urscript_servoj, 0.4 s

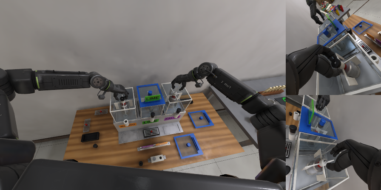R joints 63 46 -65 84 -87 61 144, 571 -182 377, -1 1 -100, 44 90 0, 28, tips 13 19 105, 20 60 106, 6 60 105, -8 34 55, -18 33 50. L joints 99 54 -124 107 105 -29 -28, 483 168 348, 0 1 -100, -40 92 1, 33, tips 14 -16 104, 21 -63 105, 5 -61 105, -8 -35 48, -18 -35 43. Torso joints 911. Base. Head 5 52. Camera 129 7 848, 61 5 -79, 8 -100 0
servoj([1.0957, 0.8106, -1.1324, 1.4704, -1.5256, 1.0723, 2.5212]) # right
rq_move(165) # right
set_thumb([0.013, 0.019, 0.105]) # right
set_index([0.020, 0.060, 0.106]) # right
set_middle([0.006, 0.060, 0.105]) # right
set_ring([-0.008, 0.034, 0.055]) # right
set_little([-0.018, 0.033, 0.050]) # right
servoj([1.7279, 0.9465, -2.1604, 1.8654, 1.8310, -0.5010, -0.4852]) # left
rq_move(150) # left
set_thumb([0.014, -0.016, 0.104]) # left
set_index([0.021, -0.063, 0.105]) # left
set_middle([0.005, -0.061, 0.105]) # left
set_ring([-0.008, -0.035, 0.048]) # left
set_little([-0.018, -0.035, 0.043]) # left
set_torso([0.911])
set_base([0.000, 0.000, 0.0000])
set_head([0.0791, 0.9036])

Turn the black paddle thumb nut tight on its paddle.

servoj([1.0977, 0.8117, -1.1309, 1.4726, -1.5263, 1.0746, 2.5235]) # right
rq_move(166) # right
set_ring([-0.009, 0.034, 0.056]) # right
set_little([-0.018, 0.033, 0.049]) # right
servoj([1.5760, 1.0047, -1.9794, 2.0987, 0.8063, -0.7664, 0.9691]) # left
rq_move(170) # left
set_thumb([0.012, -0.020, 0.104]) # left
set_index([0.020, -0.058, 0.105]) # left
set_middle([0.005, -0.057, 0.105]) # left
set_ring([-0.008, -0.034, 0.054]) # left
set_little([-0.017, -0.032, 0.050]) # left
set_torso([0.909])
set_base([0.000, 0.000, 0.0005])
